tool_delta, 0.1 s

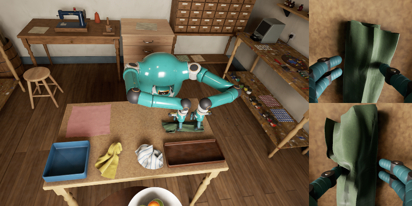R 225 961 812, -3 98 18, -12 -19 98, 63, tips 0 -41 146, 12 40 147, -12 39 147. L 347 959 822, -4 98 17, 13 18 -98, 64, tips 0 41 146, 12 -40 147, -12 -40 146. Base. Camera 1000, 5 69 72, 100 -7 0

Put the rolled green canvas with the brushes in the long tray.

R500502504504500500511t500494500i500506500m500506500 L501499504495500500510t500505500i500495500m500494500 B500500500
